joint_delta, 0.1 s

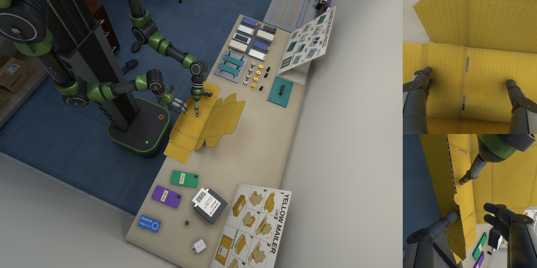R joints -35 -12 112 -6 -90 35, 457 -52 943, 78 -1 -62, 62 -1 78, 48, tips 0 -32 145, 12 33 146, -12 33 147. L joints -11 2 88 37 -71 89, 529 77 868, 28 3 -96, 0 -100 -3, 126, tips 0 76 145, 12 -74 147, -12 -75 146. Torso joints 748. Base. Camera 680 -490 1887, -7 36 -93, 92 39 8

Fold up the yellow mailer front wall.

R477471515488524524503t500497501i500500500m500501500 L503500484507506486492t500498501i500500500m500508503 B500500500
